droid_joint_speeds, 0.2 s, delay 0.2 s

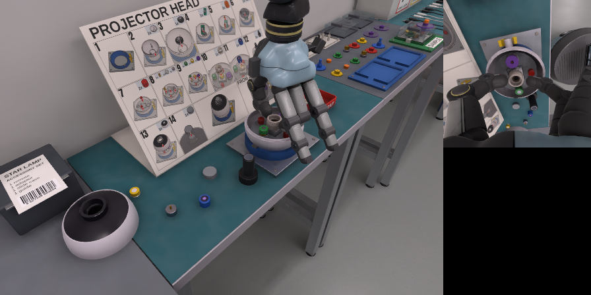R joints 77 49 54 110 -54 50 -153, 550 -380 68, 0 0 -100, -93 37 0, 33, tips 0 -30 158, 30 125 157, 0 27 161, -30 123 158. Torso joints 478. Camera 313 72 439, 49 -57 -66, -78 -62 -4

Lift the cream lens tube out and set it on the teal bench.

[0.00, 0.00, 0.00, 0.00, 0.00, 0.00, 0.00, 0.84, 0.000, -0.012, -0.004, 0.000, 0.000, 0.000, 0.000, 0.003, -0.004, 0.000, 0.000, 0.000, 0.000]
